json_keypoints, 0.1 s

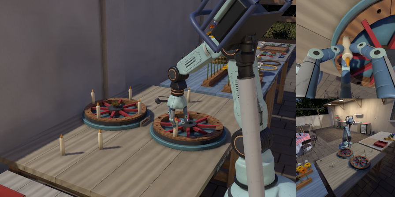R 337 -128 120, 2 -2 -100, 0 -100 2, 15, tips 0 -12 146, 15 9 146, -14 9 146. Base. Camera -212 1168 753, 45 -83 -34, -88 -48 1
{"arm": {"points": [334.0, -126.0, 239.5, 336.7, -110.5, 119.2, 336.6, -145.2, 119.8], "thumb": [0.0, -12.1, 146.2], "index": [14.7, 8.8, 146.1], "middle": [-14.5, 8.6, 145.9]}, "base": [0.0, 0.0, 0.000]}

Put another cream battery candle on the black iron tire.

{"arm": {"points": [334.0, -126.0, 233.5, 336.8, -117.8, 113.4, 336.7, -137.9, 113.7], "thumb": [0.0, -4.5, 142.5], "index": [3.6, 2.2, 140.7], "middle": [-3.8, 3.2, 140.3]}}
